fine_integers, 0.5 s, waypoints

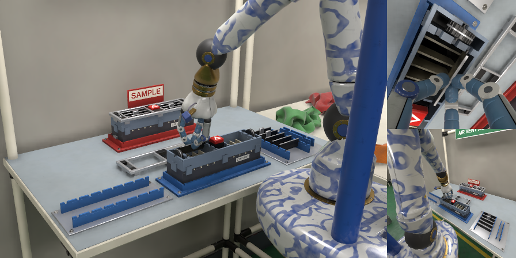R 403 177 103, 22 4 -97, 98 0 22, 3, tips 0 -12 147, 6 4 148, -7 4 147. Base. Camera -449 839 563, 73 -57 -37, -61 -79 2
40272,17716,10341,21199,21277,2812,260,0,-1179,14731,649,424,14755,-714,434,14730,0,0,0

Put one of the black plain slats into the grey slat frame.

40271,17715,10344,21197,21278,2810,1087,0,-1684,14756,1136,725,14756,-1235,713,14726,0,-6,-1
